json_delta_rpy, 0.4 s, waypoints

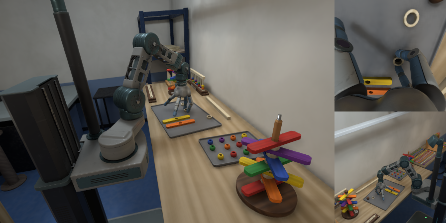R 439 377 27, 0 0 -100, 79 -61 0, 140, tips 0 -126 136, 33 0 161, 0 33 161, -126 0 136. Base. Camera 177 -643 498, 14 90 -42, 98 -19 -8

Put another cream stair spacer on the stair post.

{"arm": {"position": {"x": 3.0, "y": -10.8, "z": 20.0}, "rotation": {"roll": 0.3, "pitch": -0.2, "yaw": -0.1}, "grip": 0.86, "thumb": {"thumb_x": 0.0, "thumb_y": 0.7, "thumb_z": -0.5}, "index": {"index_x": -2.3, "index_y": 0.0, "index_z": 0.2}, "middle": {"middle_x": 0.0, "middle_y": -2.3, "middle_z": 0.2}, "ring": {"ring_x": -0.8, "ring_y": 0.0, "ring_z": -0.5}}, "base": {"forward": 0.4, "left": 0.0, "turn_left": 0.0}}
